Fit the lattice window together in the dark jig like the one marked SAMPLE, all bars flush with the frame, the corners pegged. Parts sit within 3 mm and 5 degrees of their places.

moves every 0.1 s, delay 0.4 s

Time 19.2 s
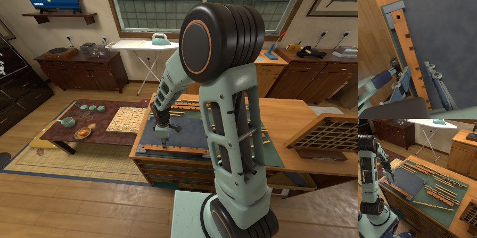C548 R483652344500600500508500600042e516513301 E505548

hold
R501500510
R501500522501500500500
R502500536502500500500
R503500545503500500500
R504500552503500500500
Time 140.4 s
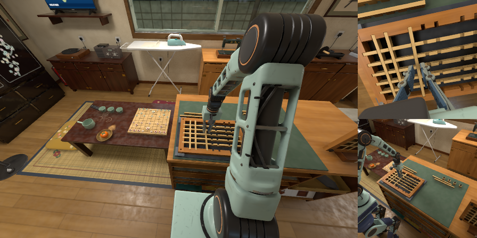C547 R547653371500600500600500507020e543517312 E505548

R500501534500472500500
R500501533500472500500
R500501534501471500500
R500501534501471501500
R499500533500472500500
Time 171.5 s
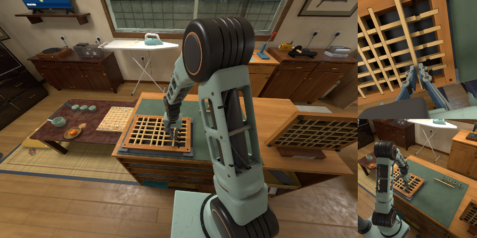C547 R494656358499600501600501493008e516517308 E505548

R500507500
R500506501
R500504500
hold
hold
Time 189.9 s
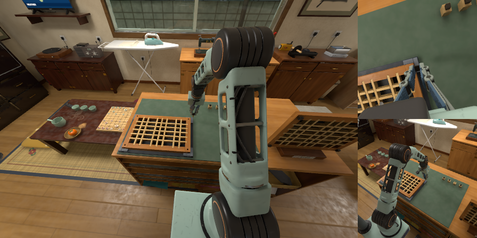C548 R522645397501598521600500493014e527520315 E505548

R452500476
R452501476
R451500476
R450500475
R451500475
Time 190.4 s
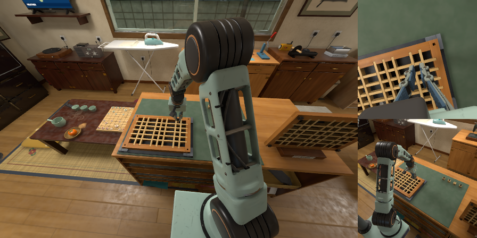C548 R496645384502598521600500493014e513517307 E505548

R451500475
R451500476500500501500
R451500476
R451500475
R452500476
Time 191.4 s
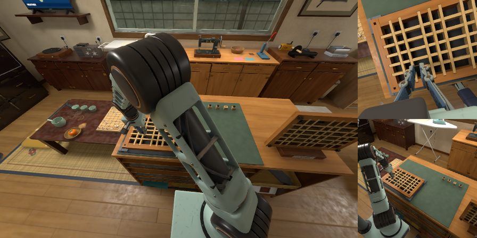C548 R439645357501598521600500493014e487522293 E505548

R480511490
R491509496
hold
R500500500
hold
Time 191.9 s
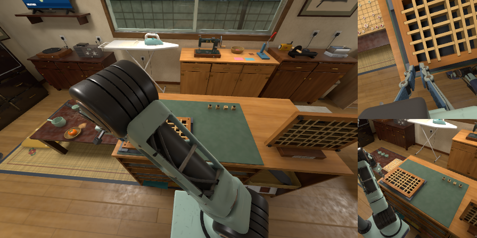C547 R420647347501598521600500493014e476530289 E505548

hold
R500501501
R500502501
R500504501
R500505500
R500505500
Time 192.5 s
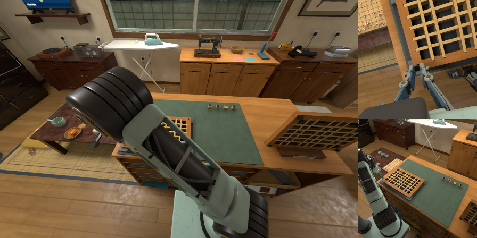C548 R418649346501598521600501493014e476530289 E505548

R500505500
R500507499
R500508499
R501509499
R501511499
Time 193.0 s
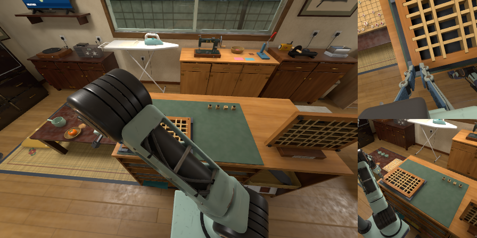C547 R418651347501598521600501493014e475532289 E505548

R501511499499500499500
R500512499
R501513499
R501513499
R501516499
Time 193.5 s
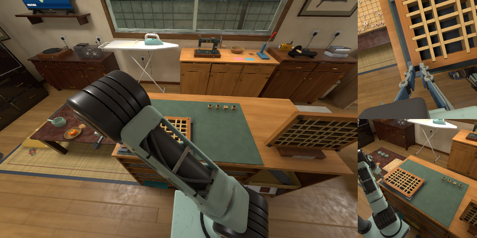C547 R418653347500598521600501493014e474533290 E505548

R501518499
R501520499
R501521499
R501519498
R501516498
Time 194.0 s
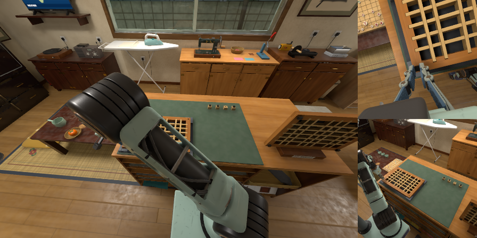C547 R417654347500598522600501493015e473533290 E505548

R501514498
R501511498
hold
hold
R501507499
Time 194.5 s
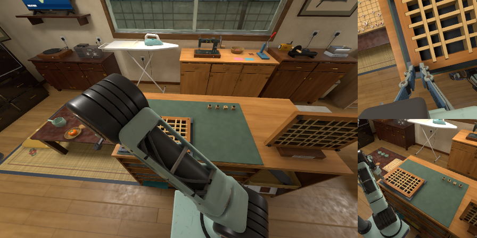C547 R417655347500598522600501493014e473534290 E505548

R501503499
hold
hold
hold
R500503498
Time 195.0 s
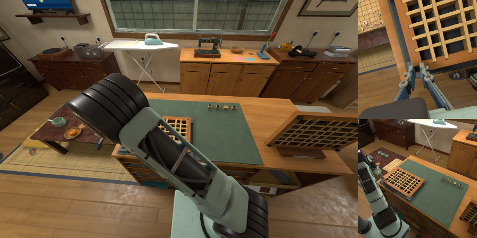C547 R418654347501598521600501493014e474533290 E505548

R500505498
R500507498
R500510498
R500512499
R500515499
R500517499
R500520499
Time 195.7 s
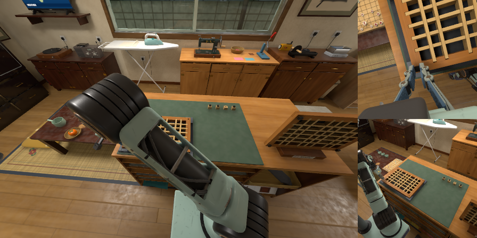C547 R418655347501598522600501493014e473534290 E505548

R500522499
R500524499
hold
R500521499
R500518498
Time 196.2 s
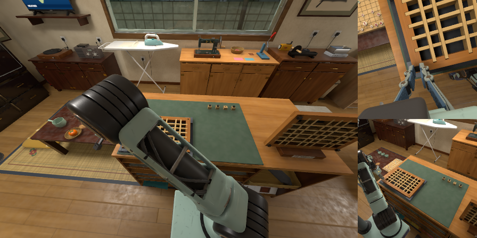C547 R417655348501598522600501493015e472534291 E505548

R500515498
R500513499
R500510499
R500508498
hold
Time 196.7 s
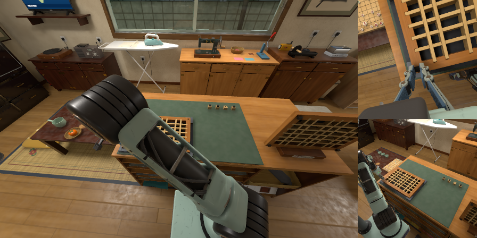C547 R417655347501598522600501493014e472534290 E505548

hold
R500505498
R500503498
hold
hold
hold
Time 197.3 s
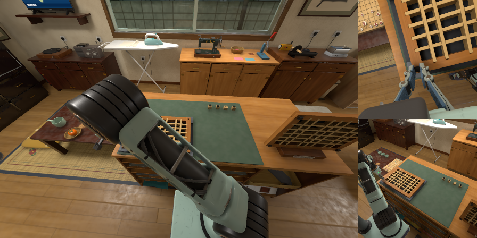C547 R418655347501598522600501493014e473534290 E505548

R500503499
hold
R500505500
R500507500
R500509500
R501512500
R501514500
R501517500
R500519500
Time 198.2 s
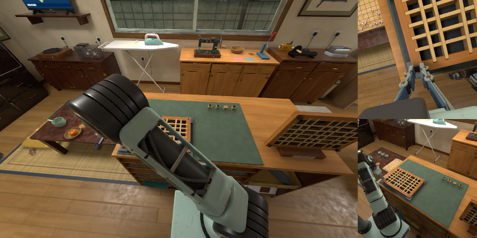C547 R418655347501598521600500493014e473534291 E505548

R500522500
R500524500
R500526500
R500524499
R501516499
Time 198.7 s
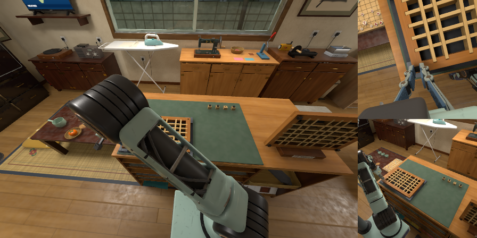C547 R417655348501598522600501493014e472535291 E505548

R499502500500500500500
hold
hold
hold
hold
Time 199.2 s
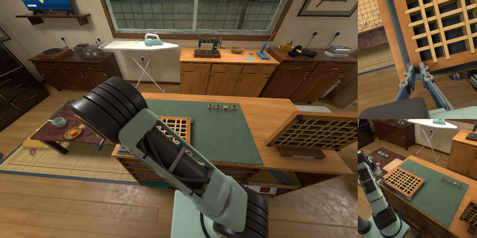C547 R418657347502598521600500493014e472535290 E505548

hold
R500500500500500500500
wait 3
R500500500500500500511
hold
hold
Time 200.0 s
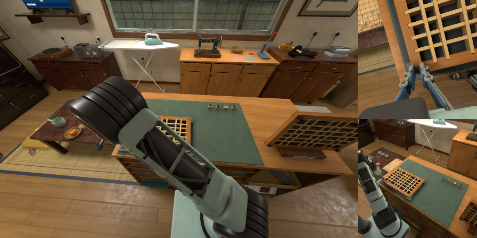C548 R418657347502598521600500493014e472535290 E505548

hold
R500500499
R501494498499500500500
R501489496
R500486496
R504488499
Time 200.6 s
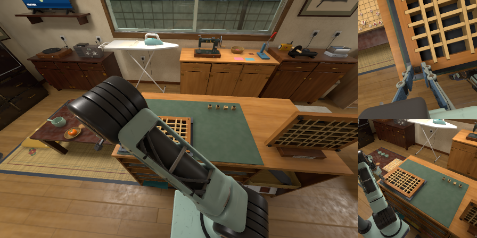C548 R418657347501598521600500493025e472535290 E505548

R520493508
R536498516
R545500520501500500500
R548501521
R549501522
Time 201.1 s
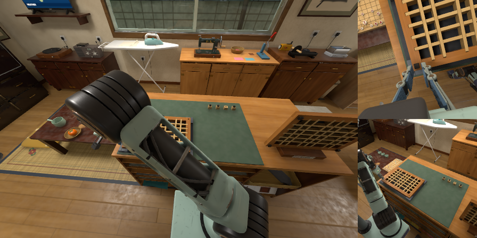C547 R422651347502598521600500493025e477530290 E505548

R549500523501501500500
R550500522
R549500521
R550500523501500499500
R548500522
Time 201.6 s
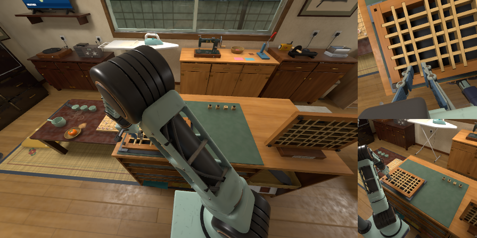C548 R445651357501598522600500493025e489522295 E505548

R549501521
R549500522501500500500
R549500522
R550500522501500499500
R550500522
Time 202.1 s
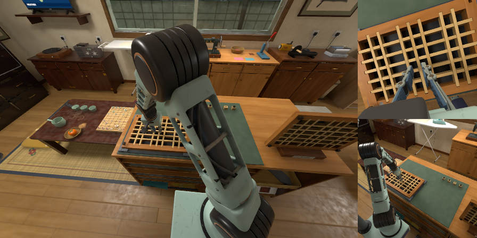C547 R473651369501597523600500492025e502518301 E505548

R549500521501500500500
R550500522
R549500522
R549501522501500499500
R550501522
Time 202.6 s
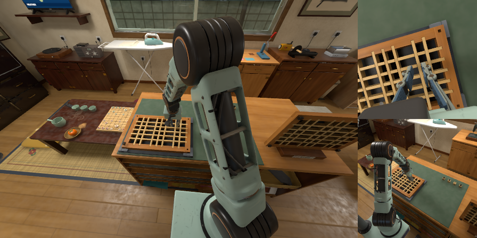C548 R503651382501597525600500493025e517517309 E505548

R550500522501500500500
R550500522
R550500522501500500500
R549500522
R548500521502501500500
